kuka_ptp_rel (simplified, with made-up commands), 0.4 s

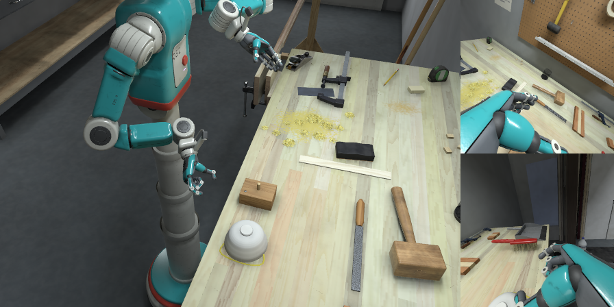R joints -24 33 -18 123 135 84 -17, 248 -271 203, 84 -18 -51, -24 -97 -4, 32, tips 11 2 75, 10 60 76, 4 29 49, -7 27 43, -14 26 39. L joints 92 23 -83 131 -141 96 5, 329 -43 438, 53 -76 -37, -64 -65 41, 63, tips 10 8 81, 14 -69 82, 3 -70 83, -8 -70 80, -19 -69 68. Torso joints 629. Camera 503 -883 916, -23 70 -67, 95 31 0

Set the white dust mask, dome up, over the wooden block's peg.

R: PTP_REL {A1 16.07, A2 -6.25, A3 -4.64, A4 -22.36, A5 8.06, A6 -5.09, A7 -9.03}
R: GRIP(29.6)
R: SET_thumb({thumb_x -0.8, thumb_y -0.6, thumb_z -0.8})
R: SET_index({index_x 0.6, index_y -0.3, index_z -0.9})
R: SET_middle({middle_x 0.0, middle_y 1.1, middle_z -0.7})
R: SET_ring({ring_x 1.3, ring_y -0.1, ring_z -0.3})
L: PTP_REL {A1 0.03, A2 -0.04, A3 0.02, A4 0.18, A5 0.02, A6 0.18, A7 0.12}
